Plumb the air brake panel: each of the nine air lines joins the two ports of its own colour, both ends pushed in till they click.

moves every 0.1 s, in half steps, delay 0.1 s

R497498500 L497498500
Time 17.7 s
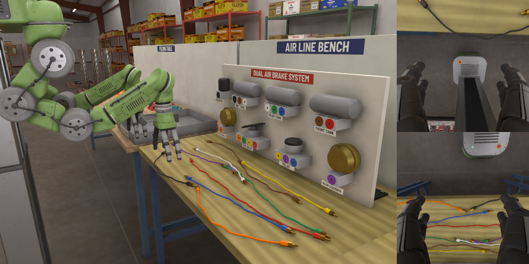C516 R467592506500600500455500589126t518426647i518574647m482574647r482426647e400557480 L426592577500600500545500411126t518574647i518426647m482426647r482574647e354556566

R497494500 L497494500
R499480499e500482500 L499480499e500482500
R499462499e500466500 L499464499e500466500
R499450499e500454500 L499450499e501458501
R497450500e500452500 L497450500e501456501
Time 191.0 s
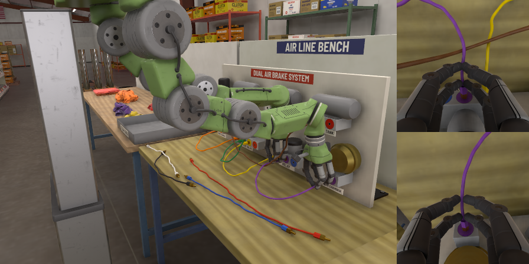C516 R598618483517598505466501594003t519489645i518508645m482509645r482492645e524546439 L573615534497600499463500593000t519504647i518492649m482492649r482508649e502537516

R525498512 L525496512
R523496510 L525494512
R523494510 L525492512
R520494510 L523492510
R509496505 L510492504
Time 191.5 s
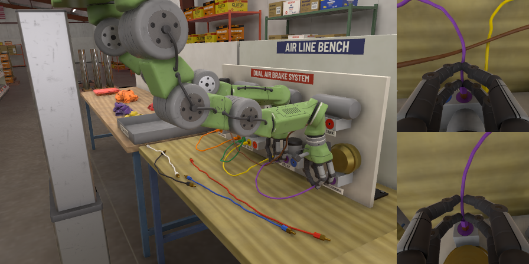C516 R598617483516599505466501594003t519490645i518508645m482509645r482492645e525546439 L573615534497600499463500593000t519504647i518492649m482492649r482508649e504534517

R497498497 L499494499e468536490
R493498496 L493498496e473532491
R493500496 L493498496e484518494
L493496496e493508496
R494498497 Le499504499
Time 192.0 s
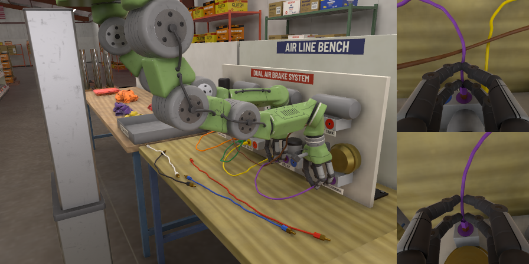C516 R598618483517598506466500594003t519490645i518508645m482509645r482492645e522547437 L573615534498600499463500593000t519504647i518492649m482492649r482508649e499540515

Lt500483491i500527485m500529484r500472484
Lt500485492i500524487m500526486r500474486
Lt500490495i500517492m500519491r500481491
hold
R500498500 L497498497t500488494i500519490m500522489r500479489
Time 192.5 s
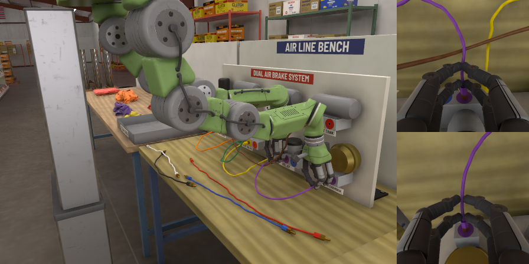C516 R597618482517598506466500594003t519490645i518508645m482509645r482492645e521547437 L572615534499600499463500593000t519504647i518492649m482492649r482509649e498540515

R506498503 L500498500t500486493i500522489m500524488r500476488
R510498507 L503498503t500484492i500524487m500526486r500474486
R516498509 L506496503t500486493i500522489m500524488r500476488
R520498510 L507498504t500488494i500519490m500521489r500479489
R522498512 L509498505t500486493i500522489m500524488r500476488
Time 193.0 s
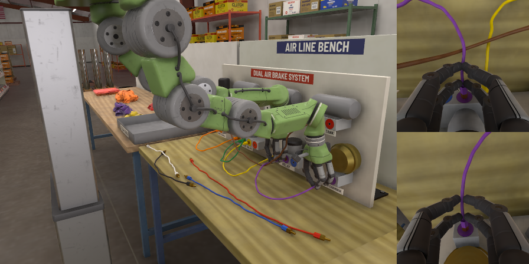C516 R598618483517598505466501594003t519490645i518508645m482509645r482492645e524546439 L573614534498600499463500593000t519504647i518492649m482492649r482509649e501538515

R522496512 L510498504t500485492i500524487m500526486r500474486
R522494512 Lt499483491i500527485m500529484r500471484
R523492510 Lt499481489i500529483m500531482r500469482
Li500530482m500532481r500468481
R513492506 L506498503
R500494500 L500498500
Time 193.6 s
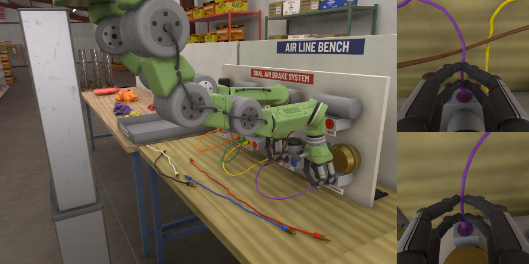C516 R598618483516599505465501594003t519490645i518508645m482509644r482492645e525545439 L573614534498600499463500593000t519504647i518493648m482492649r482509649e502537516

R493498496 L496500499
R491498495 L493498496
R491498498 L493496496
hold
Lt500485493i500523488m500525487r500475487
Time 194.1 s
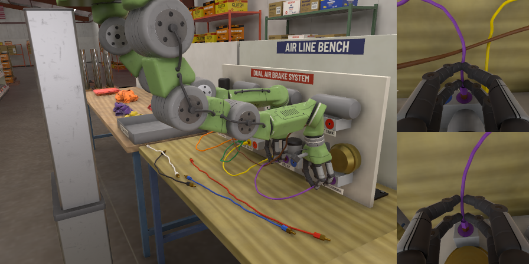C516 R597618482517598506466500594003t519490645i518508645m482509645r482492645e521547437 L572615534498600499463500593000t519504647i518493648m482492649r482509649e499540515

Lt500490495i500517492m500519491r500481491
L494498497
R497498497t500513494i500482491m500482491r500517491 L496498499t500492496i500515493m500516492r500483492
R499498499t500505497i500492496m500492496r500507496 L497498500t500500498i500505496m500506495r500493495
R500498500t500497501i500504501m500503501r500496501 L500498500t500510499i500494498m500495497r500504497
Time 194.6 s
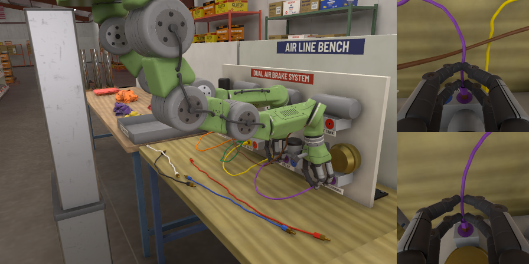C516 R597618482517598506466500594003t519489645i518508645m482509645r482492645e521547437 L572615534499600499463500593000t519504647i518493649m482492649r482509649e498540515

Rt500494501i500509502m500508502r500492502 Lt500512500i500490499m500492498r500508498
R499496499t500493501i500510502m500509502r500491502 L494496497t500513500i500489500m500491499r500509499
R496492499t500495501r500492502 L484500494t500506500i500493500r500506500
R494480497t500499500i500503500m500502500r500497500 L474500487i500498500m500497500
R490472496500500503500 L460500482t500499500
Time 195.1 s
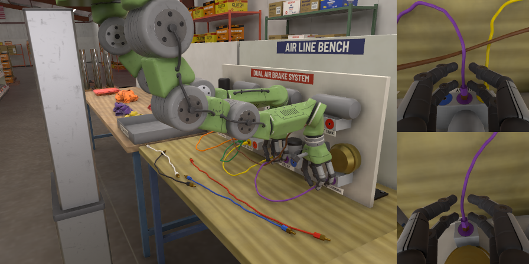C516 R597617482517598506466500594018t519483646i518517647m482517647r482483647e521547437 L572615533499600499463500593019t519518647i518483647m482484647r482517647e498541514

R487466494499500504500i500499500 L451500477
R487462488499500504500 L449498473
R484462482497500506500 L454494474
R481466477496500507500 L462490476
R479474473496500507500 L474480481
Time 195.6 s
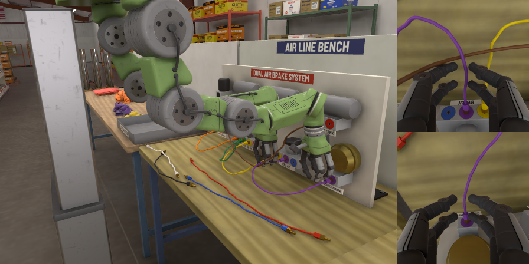C516 R594608480514599505466500594018t519483646i518517647m482517646r482483646e520545436 L560614527499600500463500593018t519517647i518483647m482483647r482517647e485550510

R482480475499500507500 L487466491
R486488482 L496466499i500501499r500499500
hold
L497496500
hold
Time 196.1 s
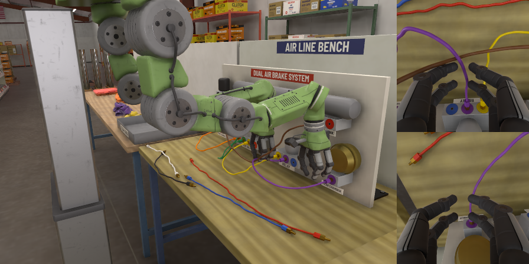C516 R591604475509599504466500594018t519483646i518517647m482517646r482483646e518544433 L557608525499600500463500593017t519517647i518484646m482483647r482517647e482550509

Li500499500
hold
Li500499501
R496496499 L497496497
hold
R497498497
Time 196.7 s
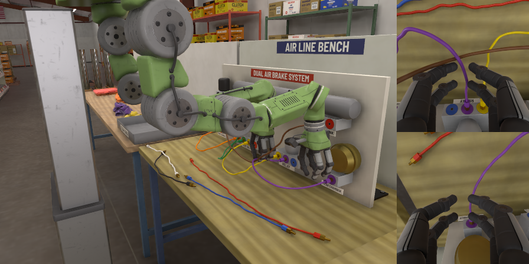C516 R591604475509600503466500594018t519483646i518517647m482517646r482483646e518544433 L557608525499600500463500593018t519517647i518483647m482483647r482517647e482549508

hold
hold
L497480500
R496500496499502501500 L492460503500496500500e499492501
R491506486499512501500 L466440504500484500500e479496502
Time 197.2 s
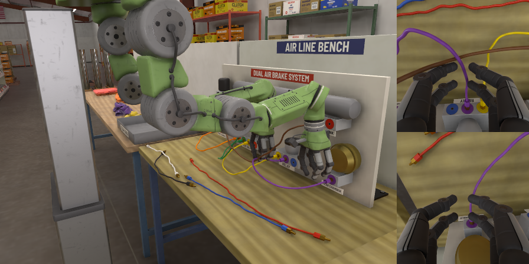C516 R591604474509600503466500594018t519483646i518517647m482517646r482483646e518543433 L557605525499600500463500593018t519517647i518483647m482483647r482517647e482549508

R485512475500522500500 L435434509500470500500
R479516467500530500500e482520484 L410452518500458500500e470498500
R478518461500534500500 L396482527500452500500
R481520461499534501500 L397506541500452500500
R483520463499534501500 L403520552500456500500
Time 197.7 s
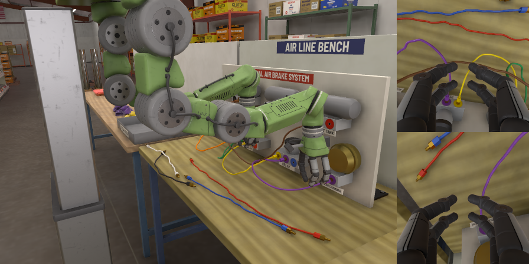C516 R587608467509600501486500599018t519483646i518517647m482517646r482483646e514547429 L540594528500600500438500578018t519517647i518483647m482483647r482517647e468551508

R484520464500532503500 L414530562499458501500
R486518465501530501500 L422536570500462503500
R487516467500528500500e491506492 L427536577501464501500e463508504
R487518467499526501500 L431538581501466501500
R487516467500526503500 L436538582501466501500
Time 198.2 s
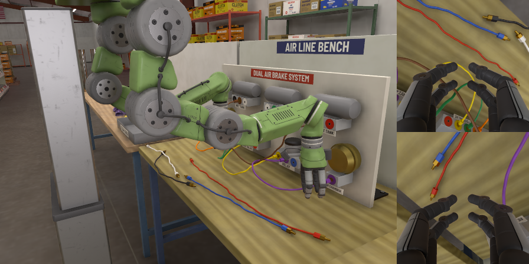C516 R583613458507600499516500599018t519483646i518517647m482517646r482483646e509549425 L517602545500600499413501549018t519517647i518483647m482483647r482517647e452555508

R487516467500528503500 L439540585501464501500
R489514468500528503500 L440538586501462501500
R490516466500526503500 L442538588503462500500
R490516464503528503500 L443536589503460500500
R488516462503528503500 L443536586503460500500
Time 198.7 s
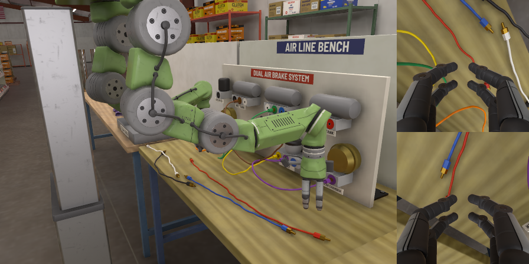C516 R580618448504600498542501591018t519483646i518517647m482517646r482483646e506550420 L499614571500600499401500514018t519517647i518483647m482483647r482517647e448558515

R490514464502528504500 L444532582503460500500
R491514468502524504500 L451526572503462500500
R495510476502518504500 L466518553503472500500
R496506483501512501500 L479510532503482500500
L491504513
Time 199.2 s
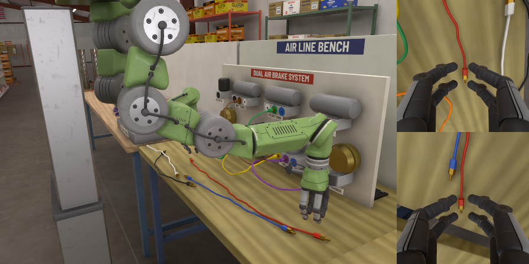C516 R579622440500600500561501579018t519483646i518517647m482517646r482483646e505551418 L487621589501600499402500482018t519517647i518483647m482483647r482517647e448558522

L497498503501498501500
R497498497
L500498497
hold
hold
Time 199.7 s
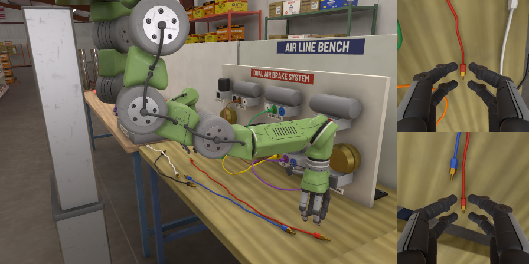C516 R578622439500600500562500578018t519483646i518517647m482517646r482483646e505551418 L486622590500600500402500480018t519517647i518483647m482483647r482517647e449558523

R501500499
L501500499
hold
hold
hold
R494508503500502500500 L500506492500496500500e498510493
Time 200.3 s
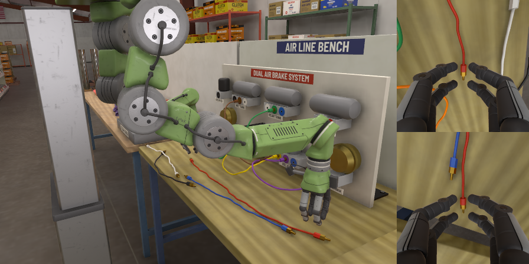C516 R579622439500600500562500578018t519483646i518517647m482517646r482483646e505551418 L486622590500600500402500480018t519517647i518483647m482483647r482517647e449558523

R488518508 L501518482501490499500
R479534514500504500500 L504534471503486500500
R475546518500506500500 L506544467501484501500
R481550515 L503550473500488500500
R492542506 L501542487501494499500
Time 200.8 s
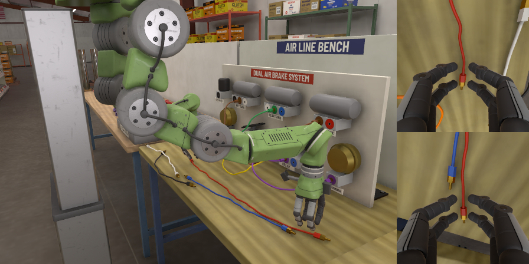C516 R574630443500600499565501576018t519483646i518517647m482517646r482483646e503554418 L488630584499600501405500470018t519517647i518483647m482483647r482517647e447562518

R497530503 L500530494
R497518500 L500518497
L499508499500500500500
hold
R497506497i500501501
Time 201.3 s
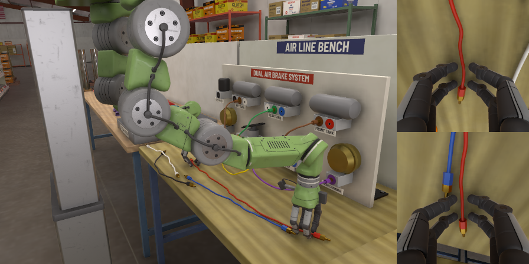C516 R574636444500600500565500576017t519483646i518516646m482517646r482483646e503555419 L488636584500600501405500468018t519517646i518483647m482483647r482517647e447563518

Rr500500501 Lt499500500
Rt500502501i500498501m500498501r500502501 Lt499498500i500503500m500503500r500497500
Rt500504500i500496500m500496500r500504500 Lt500495500i500505500m500505500r500495500
R497508497t500505500i500495500r500505500 L499506499
Rt500505500i500495500m500495500r500505500 Lt500495500i500505500m500505500r500495500
Rt500505500i500495500m500495500r500505500 Lt500495500i500505500m500505500r500495500
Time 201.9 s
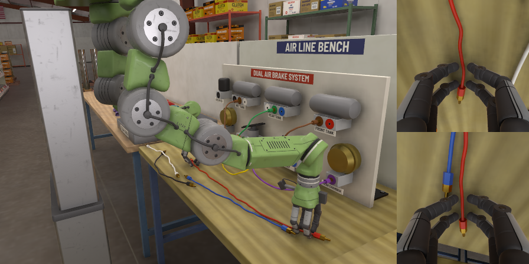C516 R574636444500600500565500576012t519486647i518514646m482514646r482485647e504555419 L488636584500600501405500468012t519514646i518486646m482486647r482513647e448563518

Rt500505500i500495500r500505500 Li500505500m500505500r500495500
R497506500t500505500i500495500m500495500r500505500 L500506497t500495500i500505500m500505500r500495500
Rt500505500i500495500m500495500r500505500 Lt500495500i500505500m500506500r500494500
Rt500505500i500495500m500495500r500505500 L500504497t500495500i500505500m500506500
R497500500t500506499i500494499m500494499r500506499 L500498497t500494499i500506499m500508499r500492499
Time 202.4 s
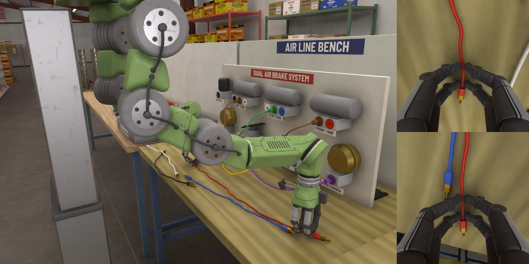C516 R574635443500600500565500576001t519491647i518509647m482509647r482490647e504555419 L488635584500600501405500468002t518509647i518491647m482490648r482509648e448563518

R497490500t500507499i500493499m500493499r500507499 L500488497t500492499i500507499m500509498r500491498
R496468502t500503499i500497499m500492499r500508499 L501468493t500497499i500506499m500505498r500496498
R493446505t500505498i500495498m500495498r500505498 L502448491t500490495i500514494m500515493r500485493
R492444506t500512495i500484493m500485493r500516493 L501444490t500483491i500524488m500525487r500475487
R492454506t500518491i500476488m500476487r500525487 L502454489t500478488i500530483m500532482r500468482
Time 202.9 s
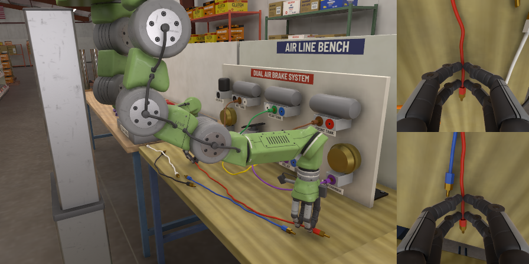C516 R574629444500600499565500576001t519492648i518509648m482509649r482491649e502554418 L489629583500600501405500468000t519507648i518492649m482491649r482509649e447562517

R496476504500500500500t500522488i500470483m500470482r500530482 L501474493
R499494501m500470483r500529483
Rr500529483 L500500500t500483492i500522488m500524488r500475488
Lt500488495i500516493m500518492r500481492
R499498499
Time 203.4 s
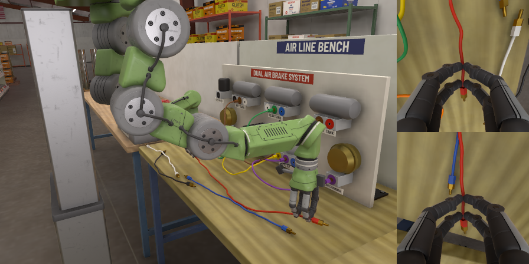C516 R573623445500600499565500576000t519493648i518508648m482509648r482492648e501552418 L489623582500600501405500468000t518507648i518492648m482492649r482509649e447560516

Li500516492
hold
Li500517492
Lt500487494m500519491r500481491
Li500518492m500520491
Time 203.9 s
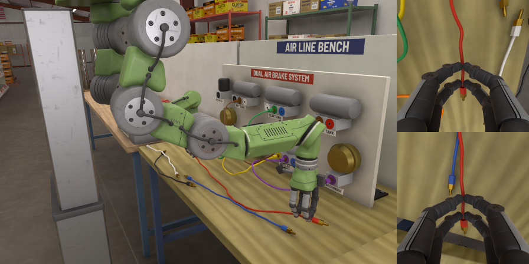C516 R573623445500600499565500576000t519493648i518508648m482509648r482492648e501552418 L489623582500600501405500468000t518507648i518492648m482491649r482509649e447560516

R500488497 L500490497500502500500i500518491r500480490
R504472496 L503474494500504500500i500519491m500521490
R512440490501496499500 L507448490500508500500t500486494r500479490
R521408486501492499500 L511422483499514499500
R526390483501492501500 L519406479499520499500t500485493i500521490m500522489r500478489
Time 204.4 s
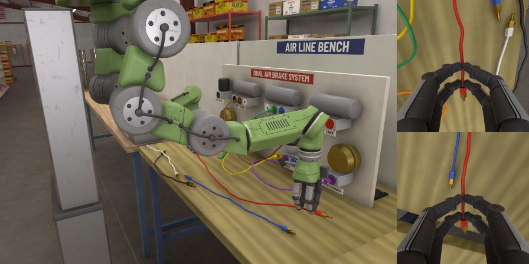C516 R576611444501600500562499578000t519493648i518508648m482509648r482492648e502548418 L491613580500600501403501474000t518507648i518492649m482491649r482509649e447557516

R530386482500492503500 L524402476499522501500t500484491i500523488m500525487r500475487
R536390481499490501500 L538402473499522501500t500482490i500525486m500527485r500473485
R542396484499486501500 L554406471497524500500t500480490i500528485m500529484r500471484
R545408487500486500500 L569414469497528500500t500479489i500530483m500531482r500468482
R546422488499486499500e550466508 L582424467499528501500
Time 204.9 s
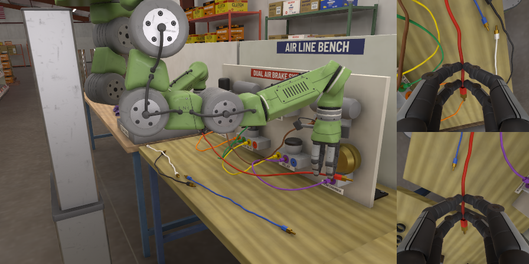C516 R585585440500600500555500584000t519493648i518508648m482509648r482492648e510537419 L501590574500600500400500493000t518507648i518492648m482492649r482509649e451548517

R544438497499482499500e549470509 L590438466500532500500t500481490i500526486m500528485r500472485e530472511
R543448504499478499500 L598452470501536499500t500483491i500524487m500525486r500474486
R533458517499474499500 L595468479500542500500t500485492i500522489m500523488r500477488
R526466534500470497500e520488510 L589480489501548499500t500486494i500519491m500521490r500479490e562466518
R513474548500466497500 L574498500503554497500t500485492i500522489m500523488r500477488
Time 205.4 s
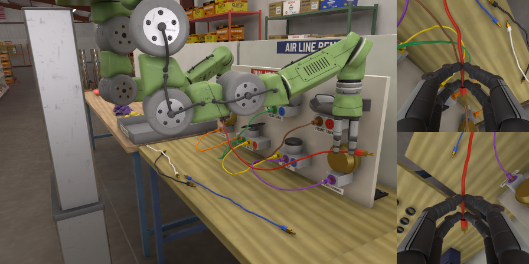C516 R597570443502600500534500594000t519493648i518508648m482509648r482492648e524527423 L529577567500600501405499532000t519507648i518492648m482492649r482509649e468536523

R501478555500466497500 L558510510503554497500t500483491i500524487m500526486r500474486
R491482563500464497500 L546524518503554497500t500481490i500526486m500528485r500472485
R486484569501464499500 L538532521501554496500t500480489i500529484m500530483r500470483
R484486574500460500500 L531546523503554494500t500479489i500530483m500531482r500469482
R478488580500456500500 L525558526504552496500
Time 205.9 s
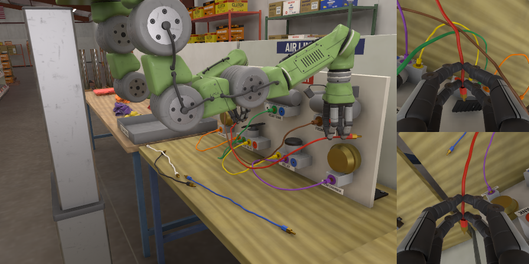C516 R596565461503600500500500600000t519493648i518508648m482509648r482492648e526524431 L542584571503600502433500574000t519507648i518492648m482492649r482509649e478539528

R474490585501454499500 L518578525505548494500
R470488586503452497500 L509598522504542493500
R471496576501460496500 L497606519504530493500
R477508560501472496500 L485600516503516494500
R485516537503486497500 L479580511
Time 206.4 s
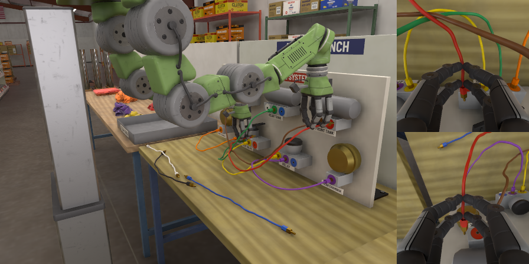C516 R590564481505600502465500594000t519493648i518508648m482509648r482492648e524524439 L545606577507600503459500591000t519507648i518492648m482492649r482509649e478547529

R492514520503496497500 L482552508
R497510506e502514504 L487526505
R499504499e503510503 Lt500484492i500523488m500524487r500475487
Re504504501 Lt500488494i500516492m500518491r500482491
L499498499501500499500
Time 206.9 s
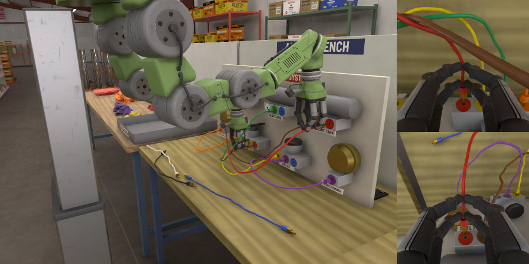C516 R588567485507600503461500592000t519493648i518508648m482509648r482492648e523528441 L543616578508600503460500592000t519507648i518492648m482492649r482509649e476552529

hold
hold
hold
L497498497i500517492r500481491
Li500518492m500519491
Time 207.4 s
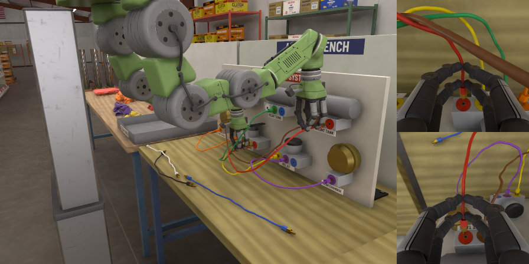C516 R588567485507600503461500592000t519493648i518508648m482509648r482492648e524528441 L542616578508600503460500592000t519506648i518492648m482492649r482509649e475553529

L497498497t500487494r500480491
Li500519491m500520490
Lr500479490
Li500520491m500521490
Lt500486493i500520490m500522489r500478489
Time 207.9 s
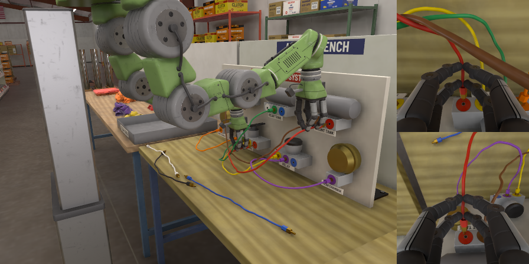C516 R588567485507600503461500592000t519493648i518508648m482509648r482492648e524528441 L542616578508600503460500592000t519506648i518492648m482492649r482509649e475553529

hold
Lt500485493i500521490r500477489
R501498499500498500500 L500498500i500522489m500523488r500476488
R507498501499492504500 L504498501501502501500
R511498502497490506500 L509496502t500484492i500523489m500524488
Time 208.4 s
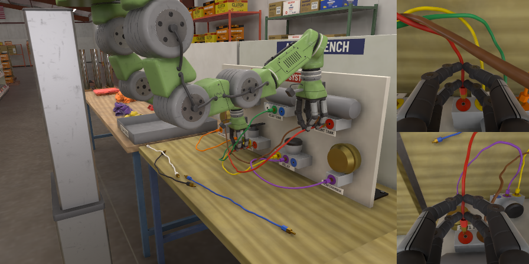C516 R589567486505600503459500591000t519493648i518508648m482509648r482492648e525527442 L543616579508600503461500592000t519506648i518492648m482492649r482509649e476552529

R511498502 L510496504i500523488m500524487r500475487
R510498501499498501500 L509498502i500524488m500525487
R507498501 L507498501t500483492r500474487
R506498503 L509496502500500500500t500483491i500525487m500526486r500474486
R506498503 L507496504r500473486
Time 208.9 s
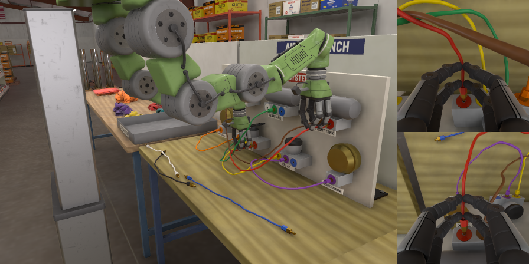C516 R592567487503600501456500590000t519493648i518508648m482509648r482492648e528525443 L545616580507600504461500592000t519506648i518492648m482492649r482509649e478551531

R504498501 L506496503t500485492i500522489m500523488r500476488
R503498500 Lt500487494i500519491m500520490r500479490
L503498500t500485493i500522490m500523489r500477489
Lt500483492i500524488m500525487r500474487
Lt500482490i500526486m500528485r500472485
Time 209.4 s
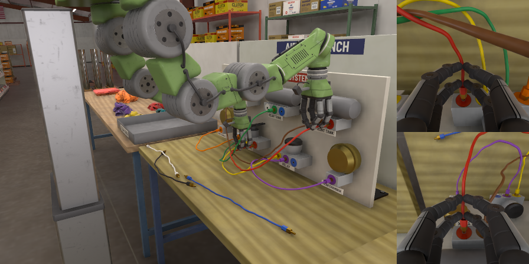C516 R593567487503600501456500590000t519493648i518508648m482509648r482492648e529524444 L546616580507600503461500592000t519506648i518492648m482492649r482509649e480549532

Lt500480489i500528484m500530483r500470483
L503496500t500479489i500530483m500531482r500468482
R507500501 L509494502
R516500506 L516494506
R522500509 L523494510
R523500510 L527496512
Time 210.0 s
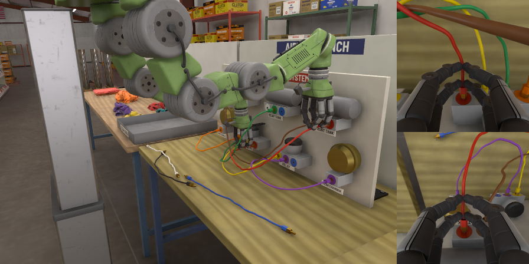C516 R594567488503600501456500590000t519493648i518508648m482509648r482492648e531524445 L547616581507600503461500592000t519506648i518492648m482492649r482508649e481548533

R523500510 L529494510
R523500510 L527496509r500469482
R526500510 L526496510
L526494510
R525498512 L526494510
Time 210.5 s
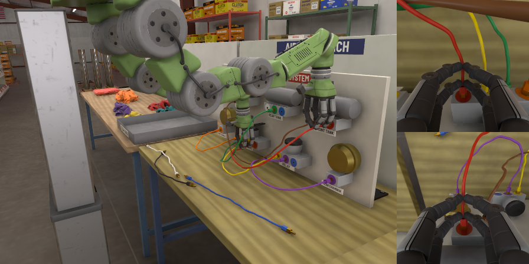C516 R596567488502600501456500590000t519493648i518508648m482509648r482492648e534522447 L549616582506600503461500592000t519506648i518492648m482492649r482508649e485544535

R523496510 L526492510
R512496505 L514492505
R499498499 L500494497
R493500496 L496496496
R491500495 L494498495
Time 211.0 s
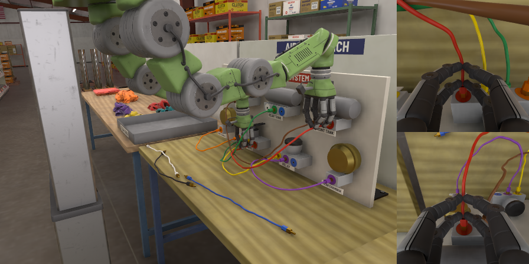C516 R596567488503600501456500590000t519493648i518508648m482509648r482492648e532523445 L549616581507600503461500592000t519506648i518492648m482492649r482508649e483547533

R493498496 L494496495
hold
Rt500520490i500473485m500472485r500527485 Lt500483491i500524487m500526486r500474486
Rt500515493i500480490m500479490r500520490 Lt500488494i500517492m500518491r500481491
Rt500512494i500484492m500483492r500516492
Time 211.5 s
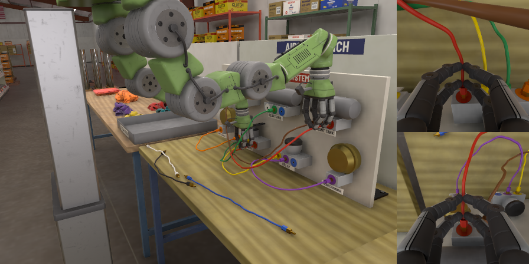C516 R595567488503600501456500590000t519493648i518508648m482509648r482492648e531523445 L548616581507600503461500592000t519506648i518492648m482492649r482509649e481548533

Lt500487494i500519491m500520490r500479490
R494498495 Lt500485492i500522489m500523488r500477488
R493498493 Lt500483491i500524487m500526486r500474486
Rt500513494i500483492r500517492 Lt500482491i500526486m500528485r500472485
Rt500515493i500480491m500480490r500520490 Lt500480489i500529484m500530483r500470483
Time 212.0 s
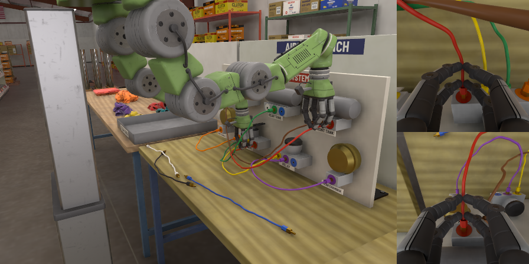C516 R595567488503600502456500590000t519493648i518508648m482509648r482491648e530524445 L548616581507600503461500592000t519506648i518492648m482492649r482509649e481548532

Rt500517492i500478489m500477488r500523488 Lt500484492i500523488m500525487r500475487
Rt500518491i500476487m500475487r500525487 Lt500483492i500524488r500474487
Rt500517492i500477488m500476488r500523488 Lt500485492i500522488m500524487r500476487
R497500497t500508495i500487493m500487493r500513493 L499496499t500493495i500512493m500513492r500486492
R499500499t500496498i500502497m500501497r500499497 L500496500t500505498i500498497m500499496r500501496
Rt500490498i500509498m500508498r500492498 Lt500510499i500491499m500492498r500508498
R496494496t500490499i500510499m500509499r500491499 L499488499500500500500t500511500i500490500m500491499r500509499
